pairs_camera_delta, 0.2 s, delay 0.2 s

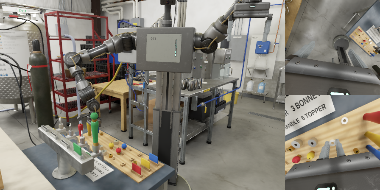R -307 260 1270, -1 97 26, -60 -22 77, 21. L 392 -213 744, -1 97 26, -95 -9 30, 110. Base. Camera 655, 1 -97 -26

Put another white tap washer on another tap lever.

R: position x=-34 y=-71 z=-95 rotation rx=+0.4 ry=-3.5 rz=-0.8 grip=-21 | L: position x=+0 y=+0 z=+0 | base forward=+0 left=+0 turn_left=+0.0
